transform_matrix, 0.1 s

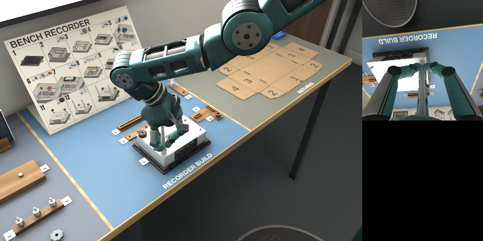R 396 273 888, 0 0 -100, 58 81 0, 6, tips 0 -12 152, 9 5 152, -9 5 152. Base. Camera -83 643 1486, 56 -51 -65, -67 -74 1
matrix: -0.812 0.584 0.005 0.396 0.584 0.812 -0.003 0.273 -0.005 0.001 -1.000 0.888; gripper: 0.006; thumb: 0.000 -0.012 0.152; index: 0.009 0.005 0.152; middle: -0.009 0.005 0.152
base: 0.000 0.000 0.000

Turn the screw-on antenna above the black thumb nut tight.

matrix: -0.418 0.908 0.003 0.395 0.908 0.418 -0.005 0.273 -0.006 0.001 -1.000 0.888; gripper: 0.000; thumb: 0.000 -0.002 0.146; index: -0.004 -0.003 0.143; middle: 0.004 -0.003 0.143
